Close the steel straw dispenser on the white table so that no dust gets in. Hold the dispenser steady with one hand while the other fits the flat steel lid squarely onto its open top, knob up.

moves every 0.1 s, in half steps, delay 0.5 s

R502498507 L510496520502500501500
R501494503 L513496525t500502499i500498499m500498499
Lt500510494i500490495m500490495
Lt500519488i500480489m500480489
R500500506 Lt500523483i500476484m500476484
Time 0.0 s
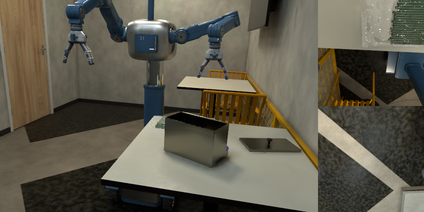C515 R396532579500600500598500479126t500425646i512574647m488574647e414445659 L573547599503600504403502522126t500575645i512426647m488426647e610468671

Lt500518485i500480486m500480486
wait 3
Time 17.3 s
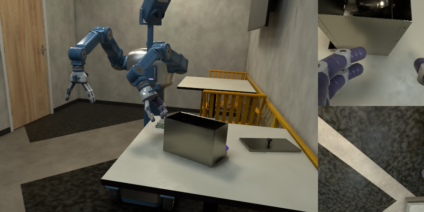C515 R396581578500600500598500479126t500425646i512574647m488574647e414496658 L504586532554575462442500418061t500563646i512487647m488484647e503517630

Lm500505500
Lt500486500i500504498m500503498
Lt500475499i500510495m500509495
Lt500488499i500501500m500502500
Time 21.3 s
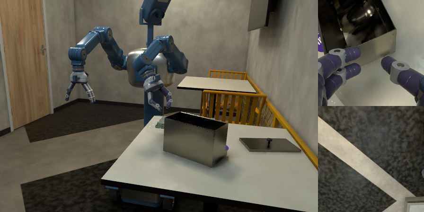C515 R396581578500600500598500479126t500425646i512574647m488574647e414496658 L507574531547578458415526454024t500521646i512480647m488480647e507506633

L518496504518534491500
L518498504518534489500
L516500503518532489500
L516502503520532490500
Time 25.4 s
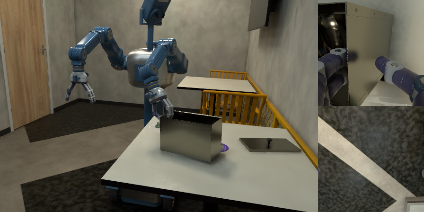C515 R397581578500600500598500479126t500425646i512574647m488574647e414496658 L508589532536586465427550547017t500514645i512479649m488481648e512510630

hold
Lm500504499
hold
Li500506498m500502500
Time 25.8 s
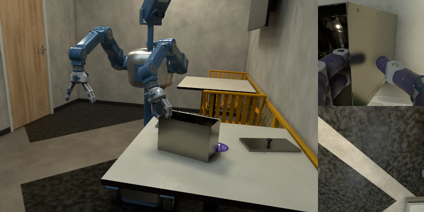C515 R397581578500600500598500479126t500425646i512574647m488574647e414496658 L508589532536587465427549547013t500515645i512484647m488486646e511509630

Lm500501500
Lm500500501
L500498508i500504499m500499501
Li500503499m500497501
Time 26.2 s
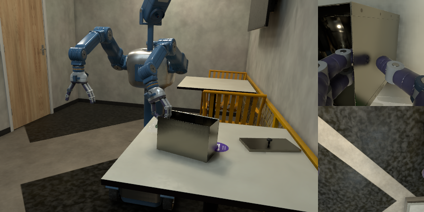C515 R397581578500600500598500479126t500425646i512574647m488574647e414496658 L508589532536587465427549547010t500515645i512487646m488489645e511509630

hold
Li500502499m500497500
L497498510i500502500
L489498513i500501500m500499500
L479498519i500501500
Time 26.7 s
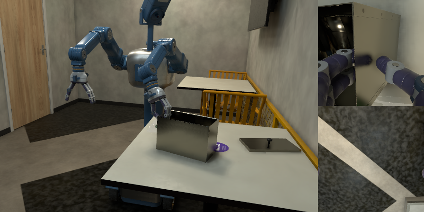C515 R396581578500600500598500479126t500425646i512574647m488574647e414496658 L507589533536587465427549547009t500515645i512489646m488488646e511509630

L469498524
L457498529
L450496532i500508497m500503499
L445496535i500509497m500504499
L442496536i500510496m500505498
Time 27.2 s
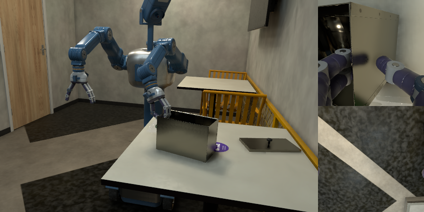C515 R397581578500600500598500479126t500425646i512574647m488574647e414496658 L507589533536587465427549547012t500515645i512486647m488486646e510509630

L447496534i500511496m500506498
L456496528i500511496m500506498
L465496525i500512496
L474496521i500511496m500506498
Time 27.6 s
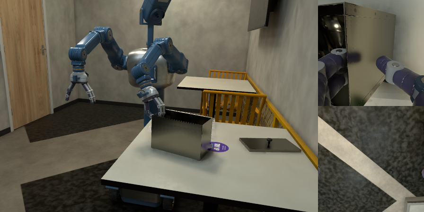C515 R397581578500600500598500479126t500425646i512574647m488574647e414496658 L498589538536586465427550547017t500515645i512480648m488482648e506508633

L483496515
L490496512i500510496
hold
Lm500503499
